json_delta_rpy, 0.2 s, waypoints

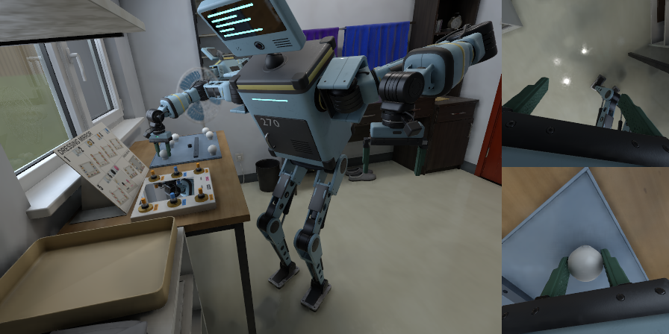R 326 -629 37, -1 -2 -100, 54 -84 1, 48. L 237 460 172, -1 1 -100, 41 -91 -1, 110. Base. Camera 927 646 474, -64 -66 -39, -69 72 -9

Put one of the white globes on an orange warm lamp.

{"right": {"position": {"x": 0.1, "y": 0.5, "z": 5.0}, "rotation": {"roll": 0.0, "pitch": 0.0, "yaw": 0.2}, "grip": 0.37}}
